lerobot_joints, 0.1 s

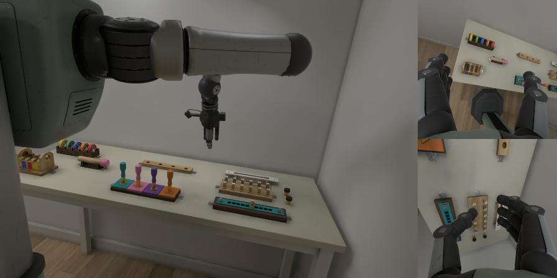R joints 104 73 -109 122 -72 -17 137, 500 -376 222, 35 -7 -93, 94 2 35, 34, tips 0 -27 145, 23 25 146, 0 25 147, -23 25 147. L joints 45 122 -27 139 -47 15 -127, 431 382 440, 62 -18 -77, 2 -97 25, 126, tips 0 76 145, 23 -74 147, 0 -74 147, -23 -74 147. Torso joints 813. Base. Camera -411 -426 520, 95 6 -30, 9 -99 9
{"right_j1.pos": 104.5, "right_j2.pos": 72.8, "right_j3.pos": -109.4, "right_j4.pos": 122.2, "right_j5.pos": -72.2, "right_j6.pos": -17.3, "right_j7.pos": 136.8, "right_grip.pos": 27, "right_thumb_x.pos": 0.0, "right_thumb_y.pos": -26.9, "right_thumb_z.pos": 145.1, "right_index_x.pos": 23.0, "right_index_y.pos": 24.8, "right_index_z.pos": 146.5, "right_middle_x.pos": 0.0, "right_middle_y.pos": 25.3, "right_middle_z.pos": 146.7, "right_ring_x.pos": -23.0, "right_ring_y.pos": 25.0, "right_ring_z.pos": 146.8, "left_j1.pos": 45.1, "left_j2.pos": 121.7, "left_j3.pos": -27.3, "left_j4.pos": 139.4, "left_j5.pos": -46.6, "left_j6.pos": 14.5, "left_j7.pos": -126.7, "left_grip.pos": 100, "left_thumb_x.pos": 0.0, "left_thumb_y.pos": 75.8, "left_thumb_z.pos": 144.9, "left_index_x.pos": 23.0, "left_index_y.pos": -74.1, "left_index_z.pos": 146.5, "left_middle_x.pos": 0.0, "left_middle_y.pos": -74.1, "left_middle_z.pos": 146.5, "left_ring_x.pos": -23.0, "left_ring_y.pos": -74.1, "left_ring_z.pos": 146.5, "t1.pos": 813.5, "forward.pos": 0.0, "left.pos": 0.0, "turn_left.pos": 0.0}

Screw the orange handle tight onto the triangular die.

{"right_j1.pos": 104.5, "right_j2.pos": 73.8, "right_j3.pos": -109.1, "right_j4.pos": 121.9, "right_j5.pos": -72.0, "right_j6.pos": -17.4, "right_j7.pos": 135.4, "right_grip.pos": 27, "right_thumb_x.pos": 0.0, "right_thumb_y.pos": -26.8, "right_thumb_z.pos": 145.2, "right_index_x.pos": 23.0, "right_index_y.pos": 25.1, "right_index_z.pos": 145.7, "right_middle_x.pos": 0.0, "right_middle_y.pos": 25.6, "right_middle_z.pos": 146.8, "right_ring_x.pos": -23.0, "right_ring_y.pos": 24.6, "right_ring_z.pos": 146.2, "left_j1.pos": 45.0, "left_j2.pos": 121.7, "left_j3.pos": -27.2, "left_j4.pos": 139.4, "left_j5.pos": -46.6, "left_j6.pos": 14.5, "left_j7.pos": -126.7, "left_grip.pos": 100, "left_thumb_x.pos": 0.0, "left_thumb_y.pos": 75.8, "left_thumb_z.pos": 144.9, "left_index_x.pos": 23.0, "left_index_y.pos": -74.1, "left_index_z.pos": 146.5, "left_middle_x.pos": 0.0, "left_middle_y.pos": -74.1, "left_middle_z.pos": 146.5, "left_ring_x.pos": -23.0, "left_ring_y.pos": -74.1, "left_ring_z.pos": 146.5, "t1.pos": 813.4, "forward.pos": 0.0, "left.pos": 0.0, "turn_left.pos": 0.0}
